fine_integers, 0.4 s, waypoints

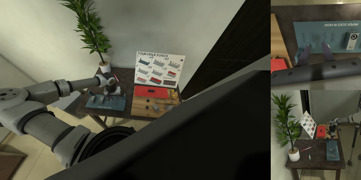R 646 -71 86, 0 0 -100, 38 92 0, 36. Camera 235 -35 702, 53 -28 -80, -47 -88 0
64612,-7060,8643,6127,30794,27,3562

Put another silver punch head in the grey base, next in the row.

55866,-19234,8642,2439,31312,48,3862
